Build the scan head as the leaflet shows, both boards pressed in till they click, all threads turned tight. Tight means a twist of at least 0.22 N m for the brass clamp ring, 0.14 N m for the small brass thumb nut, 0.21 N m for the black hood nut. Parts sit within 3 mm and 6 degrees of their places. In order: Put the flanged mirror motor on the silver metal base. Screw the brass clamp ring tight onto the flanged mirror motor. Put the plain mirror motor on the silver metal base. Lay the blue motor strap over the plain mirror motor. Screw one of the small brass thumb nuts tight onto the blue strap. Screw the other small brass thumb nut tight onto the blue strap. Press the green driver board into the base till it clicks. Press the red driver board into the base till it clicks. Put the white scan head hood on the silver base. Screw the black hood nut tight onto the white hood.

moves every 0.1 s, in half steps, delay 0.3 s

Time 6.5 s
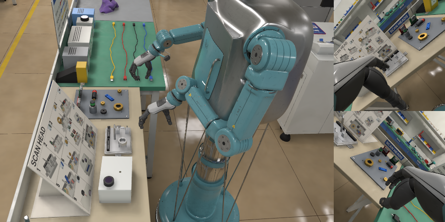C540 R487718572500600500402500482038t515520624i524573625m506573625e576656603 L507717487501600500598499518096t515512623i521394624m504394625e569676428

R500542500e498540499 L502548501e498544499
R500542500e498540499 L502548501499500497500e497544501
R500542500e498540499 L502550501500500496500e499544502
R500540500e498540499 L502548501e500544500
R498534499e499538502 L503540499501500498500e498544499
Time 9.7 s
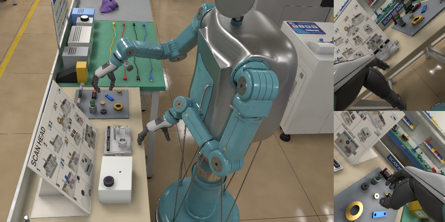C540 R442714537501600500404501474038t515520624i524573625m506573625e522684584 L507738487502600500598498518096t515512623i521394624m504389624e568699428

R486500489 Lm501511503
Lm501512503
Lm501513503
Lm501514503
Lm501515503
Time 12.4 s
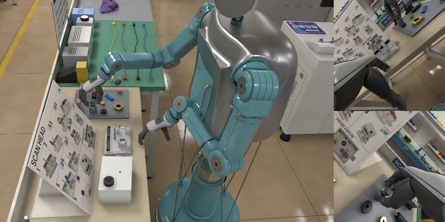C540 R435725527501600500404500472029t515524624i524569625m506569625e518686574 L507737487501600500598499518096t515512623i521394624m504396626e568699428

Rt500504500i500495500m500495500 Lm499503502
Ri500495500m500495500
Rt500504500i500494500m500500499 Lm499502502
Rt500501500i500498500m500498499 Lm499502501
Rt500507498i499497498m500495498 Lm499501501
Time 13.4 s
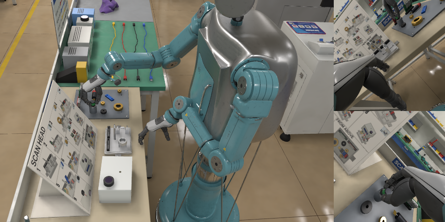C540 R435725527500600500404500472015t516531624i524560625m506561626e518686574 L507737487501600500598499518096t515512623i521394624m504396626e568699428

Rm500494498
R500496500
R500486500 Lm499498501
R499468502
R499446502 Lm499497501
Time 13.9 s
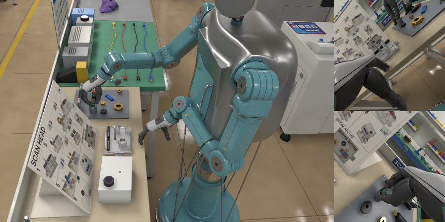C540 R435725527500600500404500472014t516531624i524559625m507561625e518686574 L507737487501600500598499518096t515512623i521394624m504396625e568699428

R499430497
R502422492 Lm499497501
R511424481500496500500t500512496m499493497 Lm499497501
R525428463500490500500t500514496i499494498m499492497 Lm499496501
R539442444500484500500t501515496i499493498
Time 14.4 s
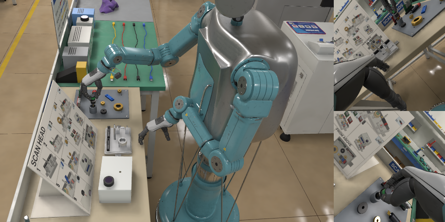C540 R435712527500600500404500472014t516531624i524559625m507561626e514684575 L507737487501600500598499518096t515512623i521394624m504395625e568699428

R553462424500478500500
R563482412501472498500 Lm499495501
R568492408501470498500m500491496
R568496408500472500500 Lm498494500
R567500405500474500500
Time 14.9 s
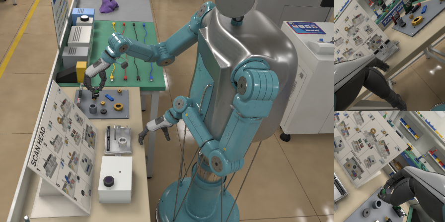C540 R445698514500600500409500459014t516531624i524559626m506561626e511683570 L507737487501600500598499518096t515512623i521394624m504395626e568699428

R567502405500472500500 Lm498493500
R569502406498472499500 Lm499495500
R565512413498472499500e494498468
R556534424500476500500e497498482
R540554442500482500500 Lm500500501
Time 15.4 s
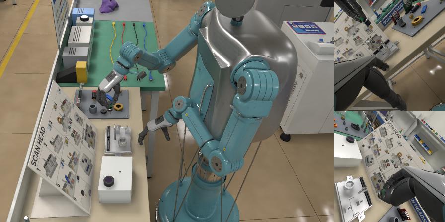C540 R463698490500600501422500438014t516531624i524559626m506561626e512686558 L507737487501600500598499518096t515512623i521394624m504392625e568699428

R525564463498490499500
R513562482 Lm500501501
R504546493 Lm500502501
R501528498 Lm500503501
R498512499 Lm501503501
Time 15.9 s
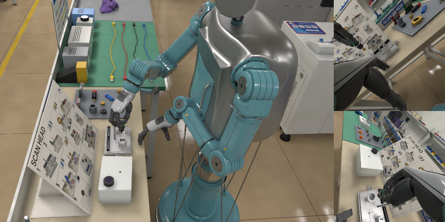C540 R474709474500600500432500426014t516531624i524559626m506561626e515688555 L508738487502600501598498518096t515512623i521394624m503390625e568699428

Lm501504501
Lm501505502
hold
Lm501506502
Lm501507502
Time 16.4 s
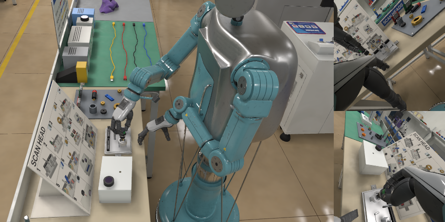C540 R475714474500600500432500426014t516531624i524559626m506561626e516689556 L507738487502600500598498518096t515512623i521394624m504390625e568699428

Lm501508502
Lm501509503
hold
Lm501510503
R500502500t500514495
R500504500 Lm501511503
R500506500
R500508500 Lm502512503
R500510500 Lm502512502
R500512500 Lm502513502
R500512500
R500512500 Lm501513502
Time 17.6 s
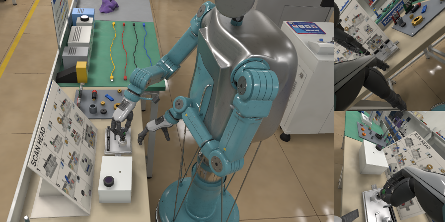C540 R475716474500600500432500426014t516531624i524559625m506561626e517689556 L507738487501600500598499518096t515512623i521394624m504391625e568699428

R500510500 Lm501513502
R499510502 Lm501513502
R500512500 Lm501513503
R500514500
R500500500 L500500500500500500500
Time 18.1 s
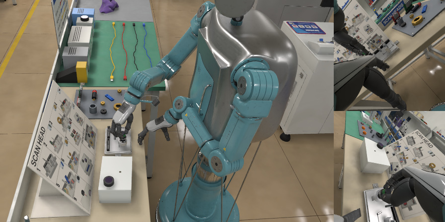C540 R475719474500600500432500426013t516531624i524559625m506561626e518690557 L507738487501600500598499518096t515512623i521394624m504393625e568699428

hold
Lm500503501
Lm500494499
Lm499493499
Lm499492498
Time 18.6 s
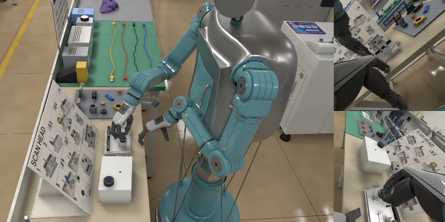C540 R475720474500600500432500426013t516531624i524559625m506561626e518690557 L506737486500600500598500518096t515512623i521394624m505403627e568699428

R500502500 Lm499493499
R500506500 Lm499494499
R500510500
R500512500
R500514500
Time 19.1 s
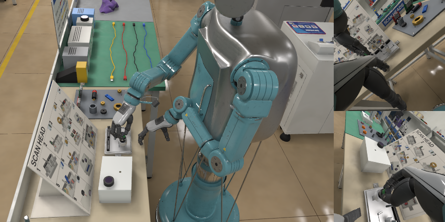C540 R475720474500600500432500426013t516531624i524559625m506561626e518690557 L507737487501600500598499518096t515512623i521394624m504394625e568699428

R500512500
hold
R499504502 Lm501500500
Lm501501500
hold
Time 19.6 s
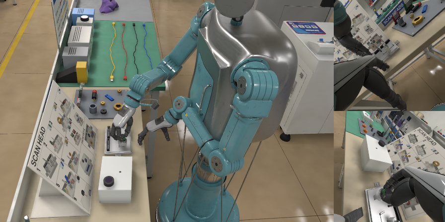C540 R475723474500600500433500426013t516531624i524559625m506560625e519690557 L507738487501600500598499518096t515512623i521394624m504392625e568699428

Rt499511497i499495498m500494498 Lm500502500
R499502502t500504499i500498499m500498499
R499500502t500499500i500501500m500501500
Rt500499500i500501500m500501500
R500498500t500498500i500502500m500502500
R500488500t500498500i500502500m500502500 Lm500501501
R500476500t500494500i500507500m500507500
R500470500t500494500i499510500m500508500
R500470500t500496500 Lm500501500
R500480500
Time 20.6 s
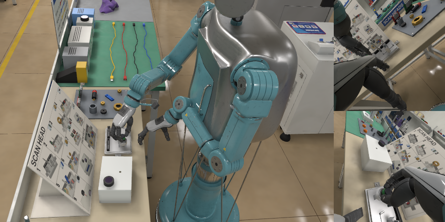C540 R475721474500600500433500426020t516528624i524562625m506564626e518690557 L507737487501600500598499518096t515512623i521394624m504393625e568699428

Ri500501500
hold
hold
Lm499501501
Rt500496501i500505501m500496497
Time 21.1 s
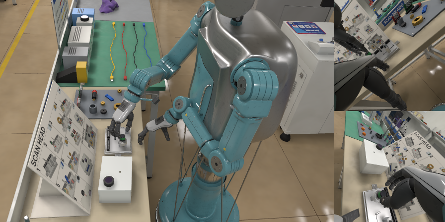C540 R475716474500600500432500426033t515523624i524571625m506571626e517689556 L507737487501600500598499518096t515512623i521394624m504394625e568699428

Rt499486502i497516502m499483486
Rt499474501i495527500m499473468
Rt500471498i494527497m500479459
Rt500479497i494518496m501490469 Lm500501500
Rm501500483
Rt500496499i498502499m501500492
Rm500500496
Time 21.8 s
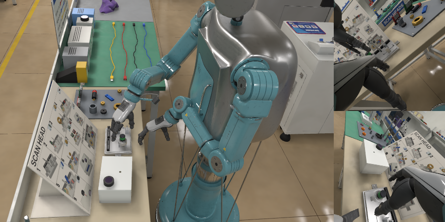C540 R475716474500600500432500426067t515492624i517603625m506543582e517689556 L507737487501600500598499518096t515512623i521394624m504394626e568699428

R500498500t501502501i500492502
R500488500t501508502i500487502 Lm500500499
R498478503t500512501i500484501
R493466524t500513501i500488500
R488464551i500496500
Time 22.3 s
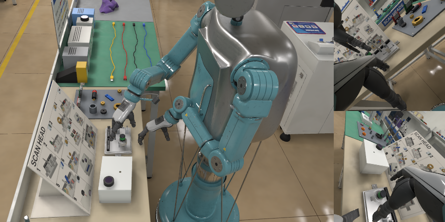C540 R475715474500600500433500426065t515490624i515598625m506543574e517689556 L507737487501600500598499518096t515512623i521394624m504394625e568699428

R482476580i500495500 Lm500500501
R478490601t500503498
R476498612t500503499i499500500
R474500613t500502500i500495500m500500499 Lm500499500
R474500613500502500500i500499500m500501500
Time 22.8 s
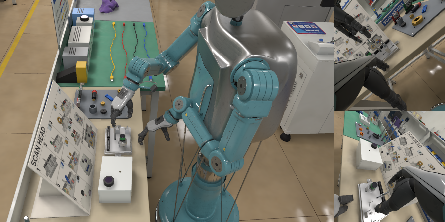C540 R471709489500600500432500426044t515504625i515584625m506543574e516687568 L507737487501600500598499518096t515512623i521394624m504394625e568699428

R475500614
R475500614t500508500i501495500m500500499
R475504611t500500499i500501500m500499500
R477522603t500502500
R481540589m500500501
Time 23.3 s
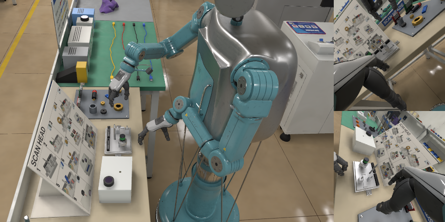C540 R465709519500600500432499427040t516508625i515582626m506544574e523679593 L507737487501600500598499518096t515512623i521394624m504394625e568699428

R486556562
R491562534
R496552514
R500536504
R500518500
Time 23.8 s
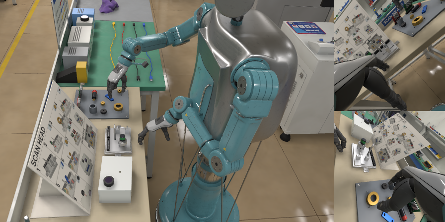C540 R461720538500600500432500427039t515510625i515583626m506543575e530673604 L507737487501600500598499518096t515512623i521394624m504393625e568699428

hold
hold
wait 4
R502508497
R507520492
R511536490
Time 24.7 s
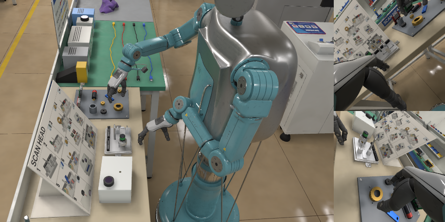C540 R461725539500600500432500427039t515510625i515583626m506543575e531674603 L507737487501600500598499518096t515512623i521394624m504393625e568699428

R511546490
R507540492
R504530498
R500516500
R500506500
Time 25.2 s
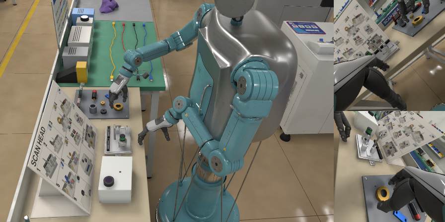C540 R463733537500600500432500427039t515510625i515583626m506543575e533678601 L507737487501600500598499518096t515512623i521394624m504393625e568699428

Lm500501501
hold
Rt500501500i500497500
Rt500504500i500495500
hold
Ri500495500
Rt500503500i500495500 Lm500500499
Rt500503500i500495500
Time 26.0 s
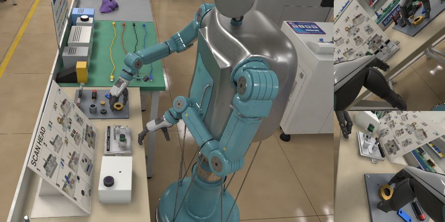C540 R463735537500600500432500427035t515512625i515580626m506543575e533678600 L507737487501600500598499518096t515512623i521394624m504394626e568699428

Rt500504500i500495500
Rt500504500i500495500
Rt500505500i500494500
Rt500502499i500497499
Rt500506499i501494499m500500498
Rt500510498i501491498m500500497 Lm500500501
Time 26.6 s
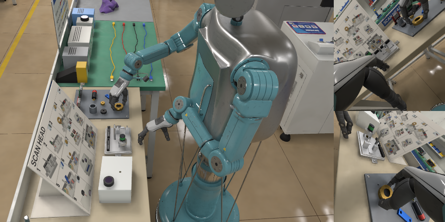C540 R463735537500600500432500427026t515517625i515573626m506543575e533678600 L507737487501600500598499518096t515512623i521394624m504394625e568699428

Rm500500497
Rt501511498i501490498m500500497
Rt501510499m500500497
Rm500500497 Lm499499500
Rm500500497
R500498500
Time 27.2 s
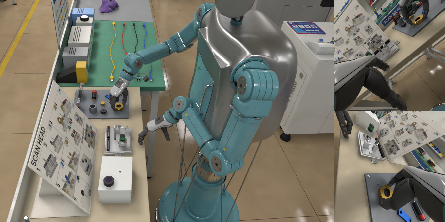C540 R463735537500600500432500427025t515518624i516572625m506544571e533678600 L507737487501600500598499518096t515512623i521394624m504394626e568699428

R500488500m500500497
R501476498
R499456497m500500497
R500438493
R502428485
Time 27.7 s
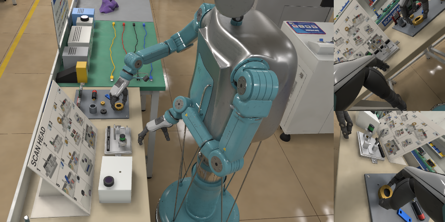C540 R463734537500600500432500427025t515518625i516572625m506544566e533678601 L507737487501600500598499518096t515512623i521394624m504394626e568699428

R504426474m500501499
R507430458 Lm500500499
R511436436500498500500
R514452415500496500500
R518468401500496500500
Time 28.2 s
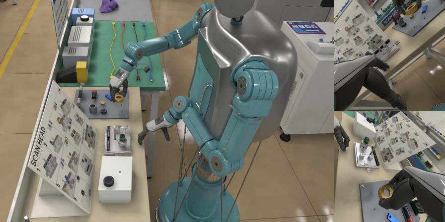C540 R464717533500600500432500427025t515518625i516572625m506544563e529675601 L507737487501600500598499518096t515512623i521394624m504393626e568699428

R520484393500496500500 Lm500500501
R520494390500494500500
R520500390
R521500389500496500500
R520500390498496499500
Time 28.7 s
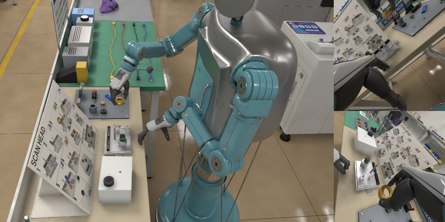C540 R468708508500600500434500425025t515518625i516572625m506545563e519683583 L507737487501600500598499518096t515512623i521394624m504394625e568699428

R519502395498496499500
R516520412500496500500
R513536433
R508538463499498502500
R503532488
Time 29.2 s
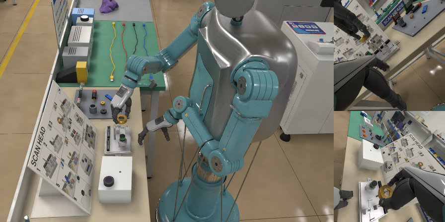C540 R473709480500600500437500422025t515518625i516572625m506545563e514687560 L507737487501600500598499518096t515512623i521394624m504394626e568699428

R500518500 Lm500499500
hold
hold
Lm501500499
hold
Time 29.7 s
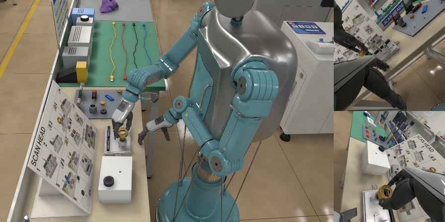C540 R474716473500600500438500421025t515518625i516572625m506545563e516688557 L507737487501600500598499518096t515512623i521394624m504394626e568699428

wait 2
R499502502 Lm499500501
R499504502
R499508502
R499510502
R501512503
R502514501
R500514500
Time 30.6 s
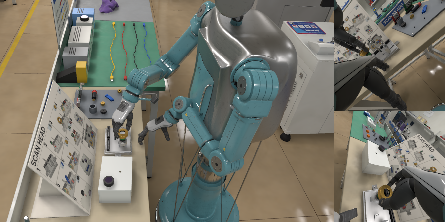C540 R474717473500600500438500421025t515518625i516572625m506545563e516689557 L507737487501600500598499518096t515512623i521394624m504394625e568699428

R499512502
R499512502
R499514502
R499514502
R501512503
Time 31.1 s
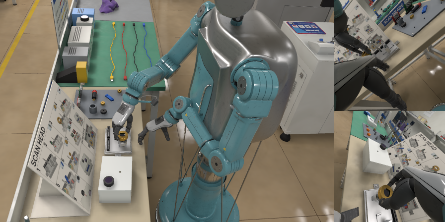C540 R474720473500600500438500421025t515518625i516572625m506545563e517689557 L507737487501600500598499518096t515512623i521394624m504394626e568699428

R501512503
R499514502 Lm500500499
R499514502
R499514502
R499512502
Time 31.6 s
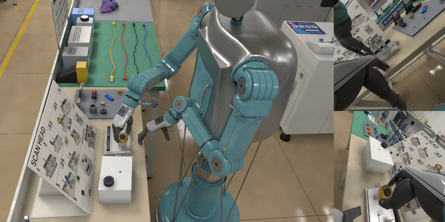C540 R474723473500600500438500421025t515518625i516572625m506545563e518690557 L507737487501600500598499518096t515512623i521394624m504394625e568699428

R499510502 Lm500500501
R499506502
hold
hold
R499504502t501506499i500495499
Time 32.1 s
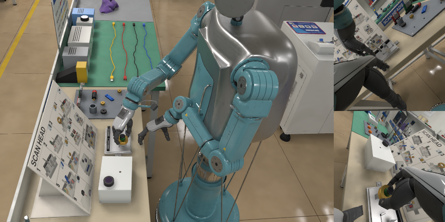C540 R474726473500600500438500421025t515518625i516571625m506545563e519690558 L507737487501600500598499518096t515512623i521394624m504394625e568699428

R499502502t500501500i500499500 Lm500499500
Rt500499500i500501500
Rt500499500i500502500
R501504503t500498500i500502500
R503506507t500498500i500503500
R508506514t500495500i500507500m500499504
R513504522t500497500m500499507
R502502532t500499500i500504500m500499507
R491502539m500500506
R493504547m500500504
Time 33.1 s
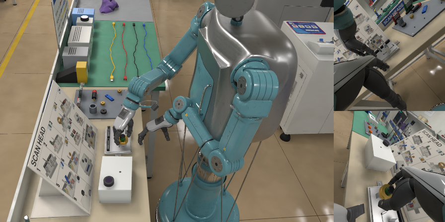C540 R475726475499600500438499421034t515513625i515580625m506544565e520691560 L507737487501600500598499518096t515512623i521394624m504394625e568699428

R509504547i500493500m500500503
R526504542i501491500
R539504528i502489500
R548502510i503490500
R549502492i503494500
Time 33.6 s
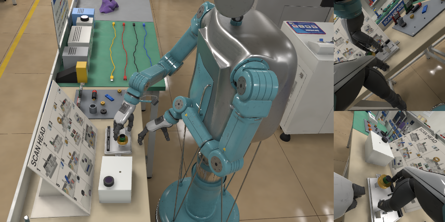C540 R475726485499600500438499422038t515512625i513588625m506543574e522690569 L507737487501600500598499518096t515512623i521394624m504394625e568699428

R537504478
R524504468i501502501
R508502460i500503501
R492502460501500498500i500505501
R474500466i499506500
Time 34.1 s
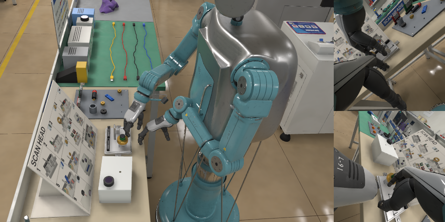C540 R485726484499600500438499422031t515513625i516574625m506543574e527692568 L507737487501600500598499518096t515512623i521394624m504393625e568699428

R462500474i499508500
R454500491i498509500 Lm500501500
R450500509t501502500
R459502529i497503500
R474502538i497498500
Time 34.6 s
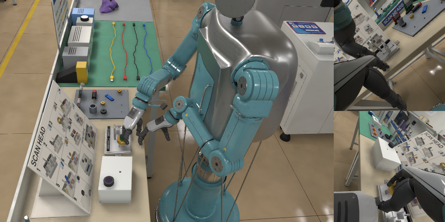C540 R482726475501600500439500421035t514512625i517579626m506543574e522692560 L507737487501600501598499518096t515512623i521394624m504393625e568699428

R492502544i498496499
R508502545i500493499 Lm501501500
R524504541i501492500
R538504530i502491500
R547502512i503491500
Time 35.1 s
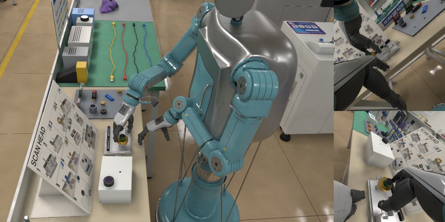C540 R475726482500600500438500422038t515513625i513588625m506543574e522690566 L507737487501600500598499518096t515512623i521394624m503394625e568699428

R549502492i503494500
R538502476
R525504466i502501501
R507504462i501503501
R492502460i500504501
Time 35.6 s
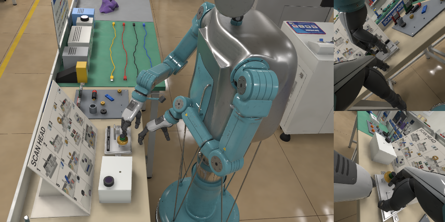C540 R484726486500600500438500422032t515513625i515576625m506543574e527692570 L507737487501600500598499518096t515512623i521394624m504394625e568699428

R475500464i500506501
R462500474i499508500 Lm499500500
R454500491i498508500
R453500509i498507500 Lm500499500
R460502527i498502500
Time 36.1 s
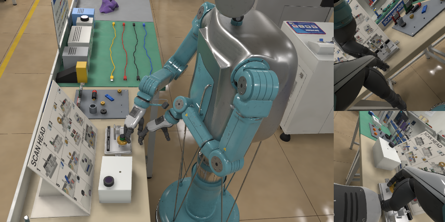C540 R484726476501600500438501421034t514511625i517576626m506543574e524692560 L507737487501600500598499518096t515512623i521394624m504394625e568699428

R473504540i498498500
R491502546i498495500
R507502546i498492500 Lm501499501
R526502539i500491500
R539502528i502490500
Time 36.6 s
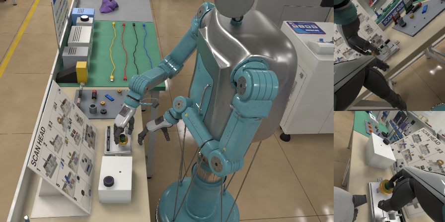C540 R475726480500600500438500421038t515513625i515589625m506543574e521690564 L507737487501600500598499518096t515512623i521394624m504394625e568699428

R547504512i503490500
R546504493i503494499
R537502478 Lm500501500
R525502466i501501500
R508502460i500503501 Lm500502499
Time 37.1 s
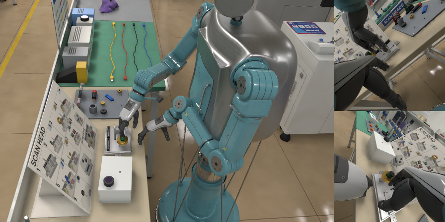C540 R482726487500600500437500422032t515513625i514577625m506543574e527692570 L507737487501600500598499518096t515512623i521394624m504392626e568699428

R492502460i500504501
R474502466i500506501
R463502475i499508501
R471500487i498509500
Rt502502500i498508500 Lm500500501
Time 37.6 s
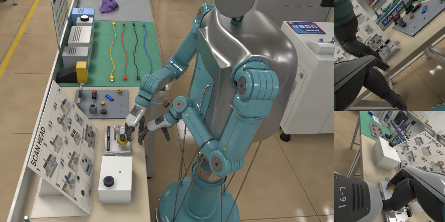C540 R485726478500600500438500421032t515512625i516574625m506543574e526693561 L507737487501600500598499518096t515512623i521394624m504394625e568699428

Ri498504500 Lm500499501
Ri498501500
R494502506
R479504508i499498499
R466502514i499497499
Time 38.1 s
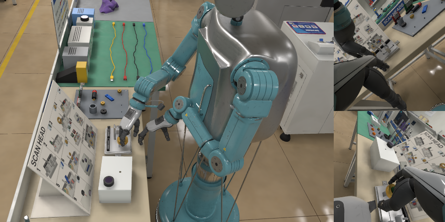C540 R481726475500600500438500421036t515513625i515585626m506543574e524692559 L507737487501600500598499518096t515512623i521394624m504394626e568699428

R465502528i499495500
R474504538i499494500
R492504544i500492500
R509502547i500491500
R526502542i501490500
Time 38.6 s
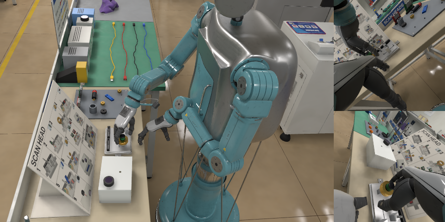C540 R475726479500600500438500421037t516513625i514587625m506543574e521691562 L507737487501600500598499518096t515512623i521394624m504394626e568699428

R539502528i503489500 Lm500499499
R546504509
R545504495e518506509
R536502480i502500501
R523502470i501503501 Lm500501501
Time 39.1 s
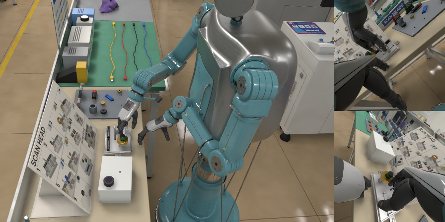C540 R481726487500600500437500422031t516513625i514576625m506543574e526692570 L507737487501600500598499518096t515512623i521394624m504393625e568699428

R507502462i500505501
R493502458i499506500
R475502464i499507500
R461500476i499509500
R453500493i498508500
